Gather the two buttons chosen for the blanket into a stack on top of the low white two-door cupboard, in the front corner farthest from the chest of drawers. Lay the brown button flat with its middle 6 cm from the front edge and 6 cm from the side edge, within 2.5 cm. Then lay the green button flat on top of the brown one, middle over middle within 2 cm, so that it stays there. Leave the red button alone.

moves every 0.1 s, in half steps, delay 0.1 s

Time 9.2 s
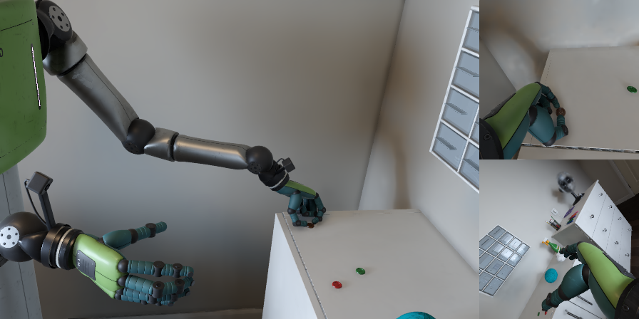C526 R483606388590506544544502410096t515488623i521606624m504606625r487607622l472604602e352636378 L561667500526585454413500451008t518470607i518438608m506457568r490459560l478459554e443628532

Lt500501500i500499500
Lt500502500
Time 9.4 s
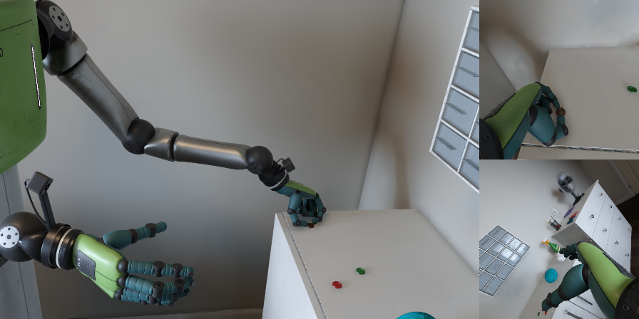C526 R483606388590506544544502410096t515488623i521606624m504606625r487607622l472604602e352636378 L561667500526585454413500451008t518470607i518438608m506457568r490459560l478459554e443628532

Lt500503501i500497500
Lt500503501
Lt499503500i499496500
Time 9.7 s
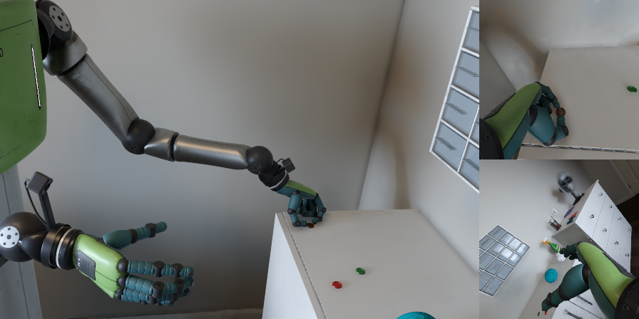C526 R483606388590506544544502410096t515488623i521606624m504606625r487607622l472604602e352636378 L561667500526585454413500451010t518471607i518437608m506457568r490459560l478459554e443628532

Lt499503500
L500500500t499504500i499496500
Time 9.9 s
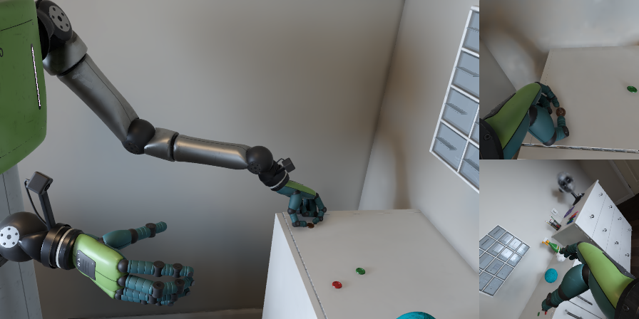C526 R483606388590506544544502410096t515488623i521606624m504606625r487607622l472604602e352636378 L561667500526585454413500451011t518472607i518436608m506457568r490459560l478459554e443628532

L500488500t498510500i498489500m500500503r500500502l500500502
L501472497t496517503i497482500m500500504r500500503
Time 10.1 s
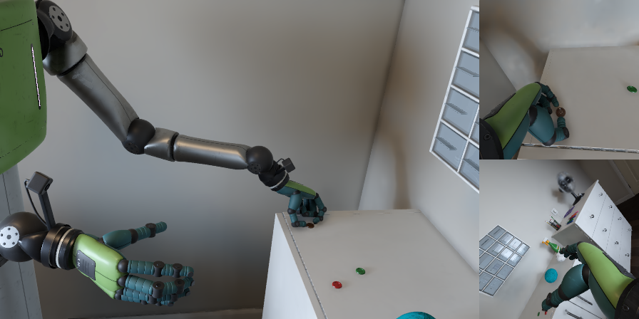C526 R483606388590506544544502410096t515488623i521606624m504606625r487607622l472604602e352636378 L561667500526585454413500451015t517475607i517433608m506457568r490459560l478459554e443628532

L504454489498502501500t498516509i498483508m500500505r500499503
L506448478498504501500t500513515i499488516r500500502l500500502
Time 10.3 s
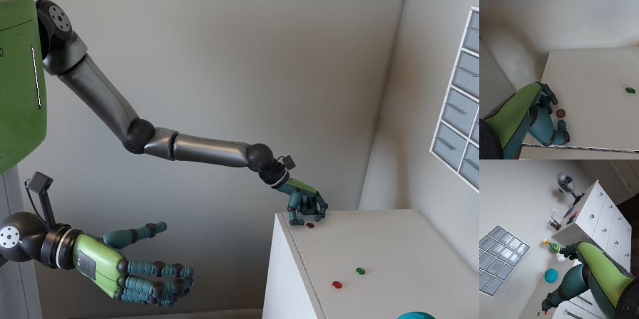C526 R483606388590506544544502410096t515488623i521606624m504606625r487607622l472604602e352636378 L561663499526585454413500451032t515486608i516421608m506457571r490459562l478459556e444627532

L511460447496508502500t501507513i500495514m500500502r500500502
L518478418495512504500
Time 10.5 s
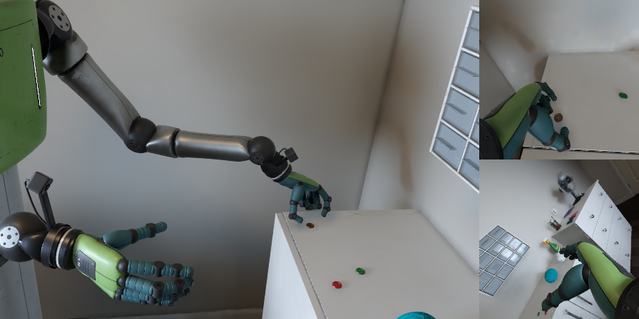C526 R483606388590507544544502410096t515488623i521606624m504606625r487607622l472604602e352636378 L562657496525584452412499453045t515494619i515412620m506457573r490458563l478459557e446626530

L522490407495514504500i500499502m500500501r500500502l500500501
L521494410495514504500r500501501
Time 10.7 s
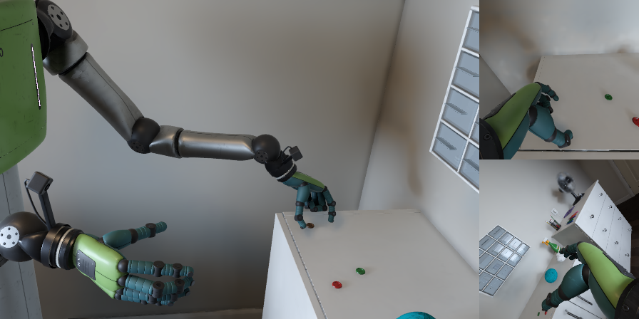C526 R483606388590507544544502410096t515488623i521606624m504606625r487607622l472604602e352636378 L564656485521584450410497457046t515496623i515412624m506457574r490459564l478459558e451623524

L517496420495512504500r500501501l500501501
L516496427495512502500r500501501l501502502
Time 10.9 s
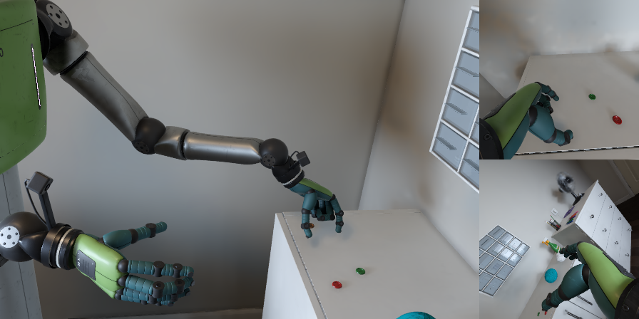C526 R483606388590507544544502410096t515488623i521606624m504606625r487607622l472604602e352636378 L565655478518583448408495461047t515495623i515411624m506457574r490459565l478459558e453622521

L513498440495510502500
L511498451496506502500
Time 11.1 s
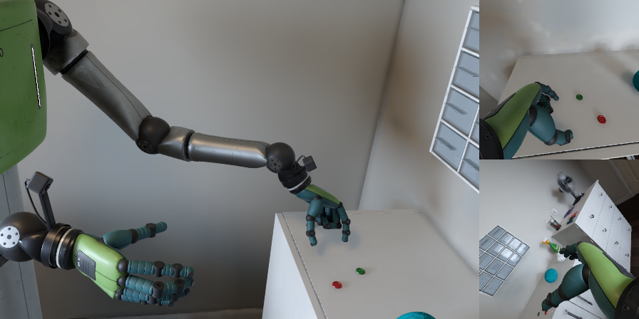C526 R483606388590507544544502410096t515488623i521606624m504606625r487607622l472604602e352636378 L567655469514583445406493465047t515495623i515410624m506457574r490460566l478460559e456619516

L509498461498504501500
L506498469
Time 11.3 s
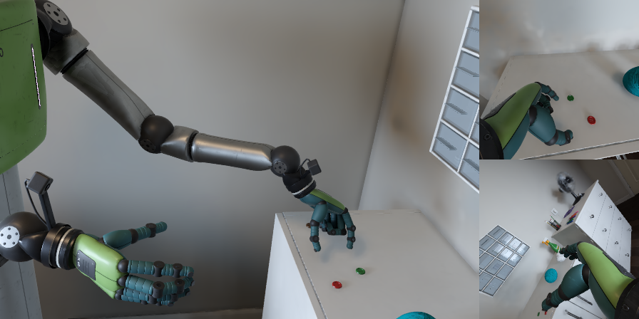C526 R483606388590507544544502410096t515488623i521606624m504606625r487607622l472604602e352636378 L568655463511582443406491468047t515496623i515410624m506457574r490460566l479461560e459615511

L504498485500502500500
L500500496
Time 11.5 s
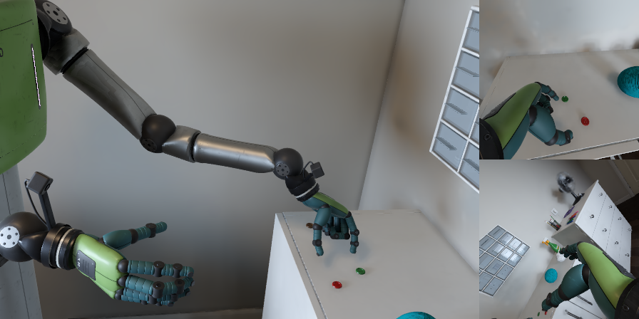C526 R483606388590507544544502410096t515488623i521606624m504606625r487607622l472604602e352636378 L569654460511582443405491469047t515496623i515410624m506457574r490460566l479461560e460615510

hold
hold
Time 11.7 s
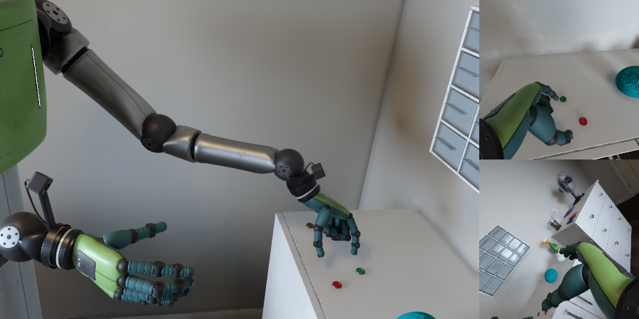C526 R483606388590506544544502410096t515488623i521606624m504606625r487607622l472604602e352636378 L569654460511582443405491470047t515496623i515410624m506457574r490460566l479461560e460614510

L508504492
L517508484
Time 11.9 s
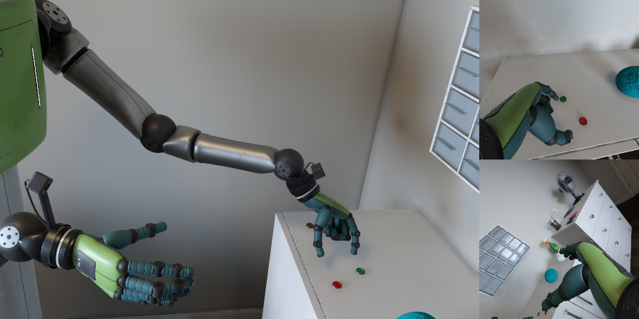C526 R483606388590506544544502410096t515488623i521606624m504606625r487607622l472604602e352636378 L570655459511582443405491469047t515496623i515410624m506457574r490460566l479461560e460614509

L521514478
L519520479
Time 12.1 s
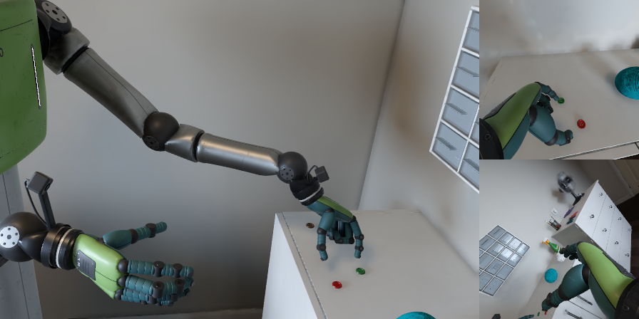C526 R483606388590507544544502410096t515488623i521606624m504606625r487607622l472604602e352636378 L571656457511582443405491469047t515496623i515410624m506457574r490460566l479461560e462612508

L511522486
L504522494
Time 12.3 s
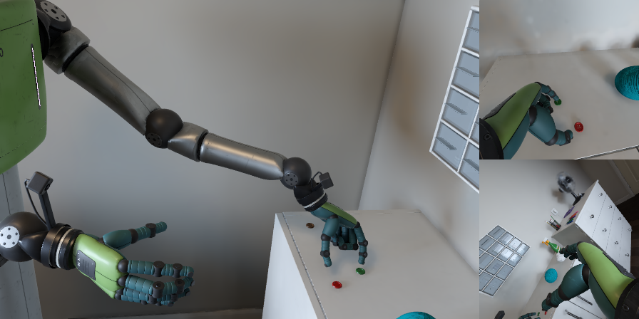C526 R483606388590507544544502410096t515488623i521606624m504606625r487607622l472604602e352636378 L573658455511582443405491470047t515496623i515410624m506457574r490460566l479461560e464608504

L502520499
L500514500
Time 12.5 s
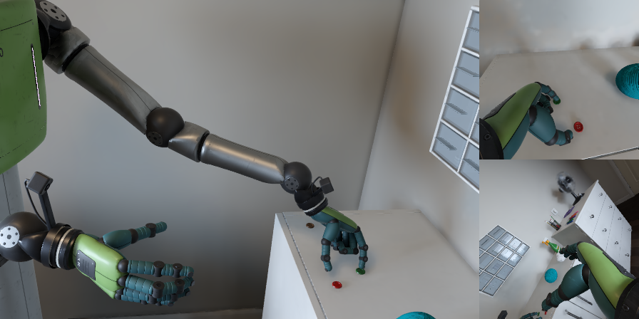C526 R483606388590507544544502410096t515488623i521606624m504606625r487607622l472604602e352636378 L574661455511582443405491470047t515496623i515410624m506457574r490460566l479461560e465606502

L493506505
L483506512
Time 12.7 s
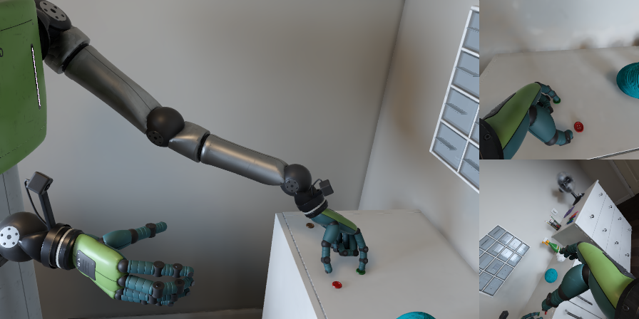C526 R483606388590506544544502410096t515488623i521606624m504606625r487607622l472604602e352636378 L574661455511581443405491470047t515496623i515410624m506457574r490460566l479461560e465606502

L474504520501498502500
L467504523e469544540
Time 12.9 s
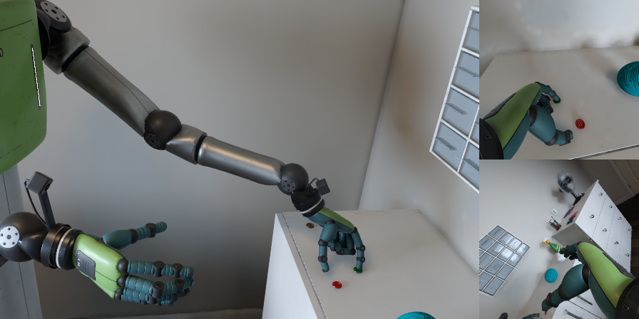C526 R483606388590506544544502410096t515488623i521606624m504606625r487607622l472604602e352636378 L572661456511582443405492469047t515496623i516410624m506457574r490460566l479461560e463609504

L468504523500498500500i499501500
L474504520498498501500
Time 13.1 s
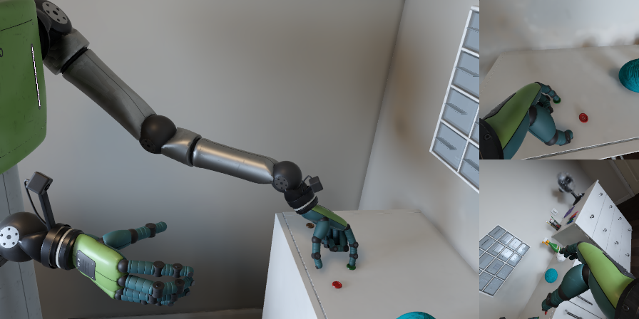C526 R483606388590506544544502410096t515488623i521606624m504606625r487607622l472604602e352636378 L568661459512582444405492468047t515496623i515410624m506457574r490460566l479461560e460614508

L479504516499498503500
L483502512
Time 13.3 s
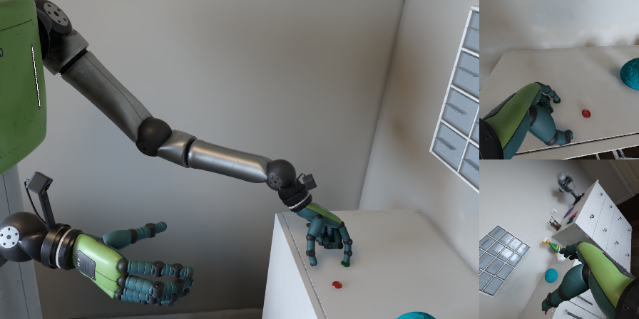C526 R483606388590506544544502410096t515488623i521606624m504606625r487607622l472604602e352636378 L566661461512581443406492468047t515496623i515411624m506457574r490460566l479461560e457618511

L490498507
L495492504t500499498i500503495
